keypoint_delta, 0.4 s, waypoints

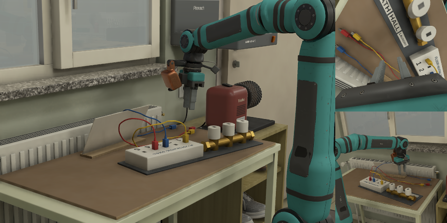R 80 363 1828, -7 100 -3, 41 0 -91, 33. Base. Camera 512, 0 21 98, 100 -1 0

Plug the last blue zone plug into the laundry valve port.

R517513535498493526424493521 B500500500
